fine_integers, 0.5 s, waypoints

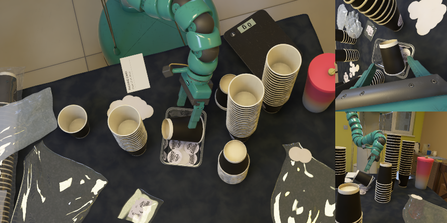R 686 31 120, 46 -37 -81, -89 -18 -42, 86. Camera 1209 -1 1596, -34 -1 -94, 18 98 -8
68628,3081,11950,-21834,19865,-9533,8634

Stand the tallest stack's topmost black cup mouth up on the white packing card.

71455,369,6235,-22148,20348,-8675,8633
